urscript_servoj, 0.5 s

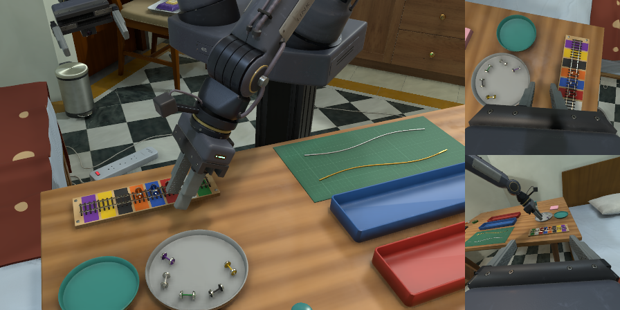R joints 22 32 -6 123 83 60 25, 447 -149 190, 47 83 -28, 84 -52 -13, 110. L joints 10 51 5 87 -17 19 -28, 617 185 65, 39 -25 -89, -54 -84 0, 30. Torso joints 509. Camera 1018 539 523, -68 -43 -59, -54 84 0
servoj([0.3771, 0.5670, -0.1089, 2.1410, 1.4424, 1.0431, 0.4421]) # right
rq_move(0) # right
servoj([0.1665, 0.8952, 0.0947, 1.5215, -0.3039, 0.3298, -0.4933]) # left
rq_move(184) # left
set_torso([0.509])

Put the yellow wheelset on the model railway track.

servoj([0.3707, 0.9509, 0.1643, 1.3112, -0.2744, 0.4456, -0.6085]) # left
